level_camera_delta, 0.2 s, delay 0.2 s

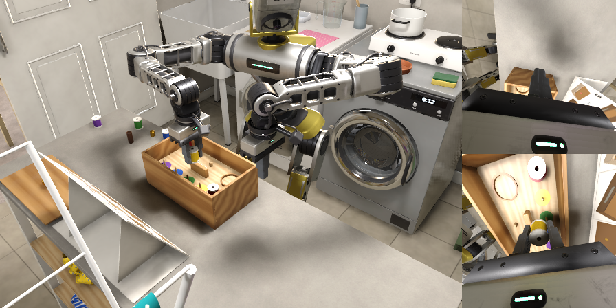R -141 695 936, 0 100 1, -70 1 -72, 31. L 50 650 793, 0 100 0, -69 -1 -72, 0. Base. Camera 852, -3 59 80, 100 5 0

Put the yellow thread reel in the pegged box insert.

R513519463499500500494 L500500500500500500500 B500500500
